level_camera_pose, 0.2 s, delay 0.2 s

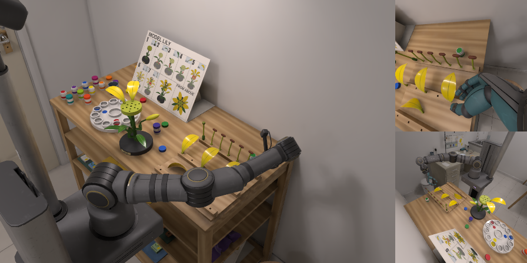R 154 908 893, -89 44 11, 44 78 44, 17, tips 13 24 104, 18 55 105, 4 54 105. Base. Camera 1022, 0 64 77, 100 0 0
R539727473411544511544578544017t500500500i500500500m500500500 B500500500

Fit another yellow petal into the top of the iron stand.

R538733473
